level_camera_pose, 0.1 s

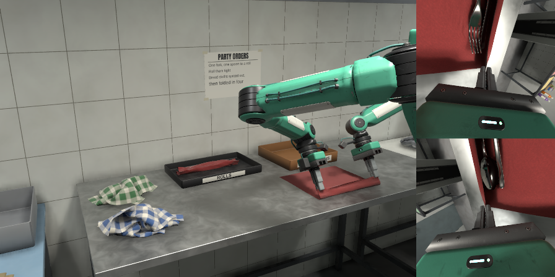R 640 524 1289, 22 85 -48, -35 53 77, 2. L 392 524 1180, 21 85 -47, 34 -52 -78, 2. Base. Camera 567, -1 27 96, 100 3 0
R660631572522585452465553577002 L598631545521585453534448422002 B500500500

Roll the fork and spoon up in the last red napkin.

R659632575527577442468564570004 L597632548525578442532437429004
